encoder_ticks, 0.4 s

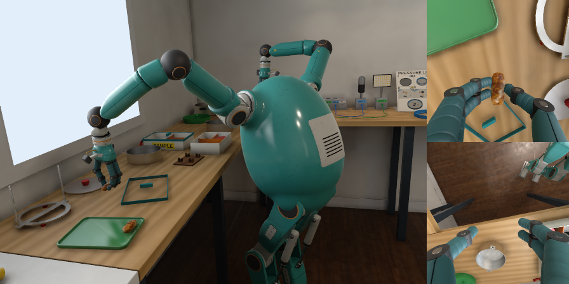R joints 21 127 9 107 -54 83 95, 398 -388 244, 8 3 -100, -34 94 0, 70, tips 0 -44 146, 12 43 147, -12 43 147. L joints 46 134 -79 91 -36 53 -29, 236 683 86, 9 -2 -100, 96 26 8, 18, tips 0 18 145, 12 -17 146, -12 -18 146. Torso joints 436. Base. Camera -839 1177 507, 71 -66 -26, -69 -72 -7
2288,3489,2146,3265,1436,2996,3128,70,0,-44,146,12,43,147,-12,43,147,2575,3572,1150,3086,1640,2651,1715,18,0,18,145,12,-17,146,-12,-18,146,436,0,0,2048

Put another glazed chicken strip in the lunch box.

2285,3489,2146,3265,1436,2995,3127,70,0,-44,146,12,43,147,-12,43,147,2573,3574,1302,3254,1540,2639,1805,4,0,13,143,12,-13,145,-12,-14,145,436,0,0,2048
